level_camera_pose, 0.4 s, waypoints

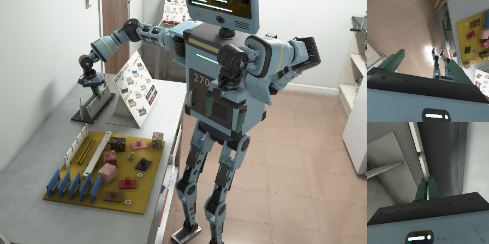R -404 1048 1859, 27 96 -6, -94 28 21, 6. L 171 625 1007, 0 100 0, -73 0 68, 110. Base. Camera 1130, 4 54 84, 100 -7 0
R399762715527596494406528521006 L543656502500600500427500568110 B500500500

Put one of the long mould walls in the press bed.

R401763714509600500403509522000
